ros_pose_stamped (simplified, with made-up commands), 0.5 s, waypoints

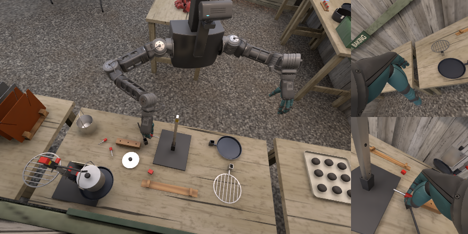R 551 -355 107, 5 13 -99, 91 -41 -1, 4, tips 15 33 124, 16 60 125, 7 44 67, -10 42 59. L 556 324 328, 0 0 -100, -100 0 0, 96, tips 15 12 123, 21 -106 124, 4 -106 125, -13 -107 122. Base. Camera 1033 -349 1063, -52 14 -84, 16 99 7
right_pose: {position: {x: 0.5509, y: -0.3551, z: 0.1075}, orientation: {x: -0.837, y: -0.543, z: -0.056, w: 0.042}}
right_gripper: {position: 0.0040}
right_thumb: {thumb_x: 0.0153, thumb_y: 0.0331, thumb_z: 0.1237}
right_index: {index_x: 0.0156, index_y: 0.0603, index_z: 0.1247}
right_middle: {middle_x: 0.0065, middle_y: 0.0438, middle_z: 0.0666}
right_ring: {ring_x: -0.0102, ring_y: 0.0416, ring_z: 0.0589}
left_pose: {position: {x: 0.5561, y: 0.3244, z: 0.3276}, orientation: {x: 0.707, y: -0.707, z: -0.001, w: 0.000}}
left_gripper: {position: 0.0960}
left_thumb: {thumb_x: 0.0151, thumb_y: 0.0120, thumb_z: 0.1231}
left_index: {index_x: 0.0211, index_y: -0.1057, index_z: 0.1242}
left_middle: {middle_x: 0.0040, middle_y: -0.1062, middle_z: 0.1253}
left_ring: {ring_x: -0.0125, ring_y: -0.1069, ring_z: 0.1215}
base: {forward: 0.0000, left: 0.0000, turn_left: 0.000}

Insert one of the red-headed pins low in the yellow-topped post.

right_pose: {position: {x: 0.5886, y: -0.2940, z: 0.1005}, orientation: {x: -0.820, y: -0.568, z: -0.052, w: 0.044}}
right_gripper: {position: 0.0000}
right_thumb: {thumb_x: 0.0154, thumb_y: 0.0360, thumb_z: 0.1229}
right_index: {index_x: 0.0157, index_y: 0.0575, index_z: 0.1238}
right_middle: {middle_x: 0.0063, middle_y: 0.0439, middle_z: 0.0663}
right_ring: {ring_x: -0.0102, ring_y: 0.0413, ring_z: 0.0584}
left_pose: {position: {x: 0.5562, y: 0.3245, z: 0.3279}, orientation: {x: 0.707, y: -0.707, z: 0.000, w: 0.000}}
